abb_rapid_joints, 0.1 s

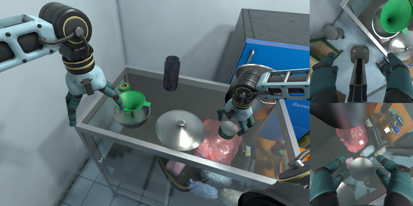R joints 13 107 -40 118 -101 62 18, 347 -495 58, 5 -22 -97, -99 -16 -1, 67, tips 19 -41 131, 19 42 131, -19 43 131, -19 -44 131. L joints 111 6 -98 75 -69 90 -23, 473 -35 241, 0 0 -100, 0 -100 0, 112, tips 19 66 131, 19 -66 131, -19 -66 131, -19 66 131. Torso joints 864. Camera 127 -40 575, 63 -32 -71, -45 -89 0
T_ROB_R: MoveAbsJ [13.3,107.2,-40.1,118.1,-101.3,61.8,17.6], vmax, fine, tool0;
T_ROB_R: g_MoveTo 67.1;
T_ROB_R: Set_thumb [18.6,-41.4,131.4];
T_ROB_R: Set_index [18.6,41.9,131.3];
T_ROB_R: Set_middle [-18.6,43.3,131.0];
T_ROB_R: Set_ring [-18.6,-43.6,131.2];
T_ROB_L: MoveAbsJ [110.6,6.1,-98.2,75.1,-68.8,89.8,-22.6], vmax, fine, tool0;
T_ROB_L: g_MoveTo 111.7;
T_ROB_L: Set_thumb [18.6,66.1,131.0];
T_ROB_L: Set_index [18.6,-66.1,131.0];
T_ROB_L: Set_middle [-18.6,-66.1,131.0];
T_ROB_L: Set_ring [-18.6,66.2,131.0];
Set_torso [863.7];

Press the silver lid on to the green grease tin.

T_ROB_R: MoveAbsJ [14.9,109.6,-39.4,119.1,-98.3,62.9,16.4], vmax, fine, tool0;
T_ROB_R: g_MoveTo 49.1;
T_ROB_R: Set_thumb [18.6,-30.4,131.4];
T_ROB_R: Set_index [18.6,29.9,131.3];
T_ROB_R: Set_middle [-18.6,31.3,131.0];
T_ROB_R: Set_ring [-18.6,-31.6,131.2];
